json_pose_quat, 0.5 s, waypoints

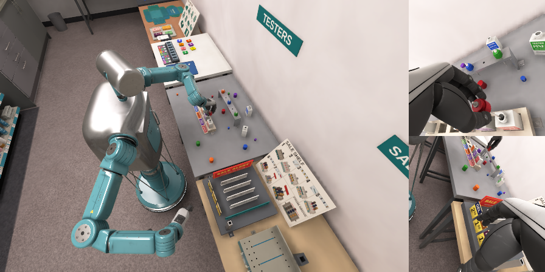R 280 -484 188, 0 0 -100, 50 86 0, 96, tips 15 -12 123, 21 106 124, 4 106 125. L 476 164 170, 1 -1 -100, -75 -66 0, 20, tips 15 -28 124, 24 -62 125, 6 -64 125. Base. Camera 380 -660 1114, 3 56 -83, 100 -9 -2
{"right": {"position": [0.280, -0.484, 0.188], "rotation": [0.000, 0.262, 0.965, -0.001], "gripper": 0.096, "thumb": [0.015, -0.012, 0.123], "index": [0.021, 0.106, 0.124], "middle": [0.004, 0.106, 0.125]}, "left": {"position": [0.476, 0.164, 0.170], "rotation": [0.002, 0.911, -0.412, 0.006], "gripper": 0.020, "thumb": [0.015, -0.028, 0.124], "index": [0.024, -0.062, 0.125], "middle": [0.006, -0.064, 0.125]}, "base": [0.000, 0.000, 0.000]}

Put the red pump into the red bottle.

{"right": {"rotation": [0.000, 0.262, 0.965, 0.000]}, "left": {"position": [0.476, 0.164, 0.122], "rotation": [0.005, 0.911, -0.412, 0.009], "gripper": 0.005, "thumb": [0.015, -0.039, 0.121], "index": [0.023, -0.058, 0.124], "middle": [0.006, -0.057, 0.123]}}
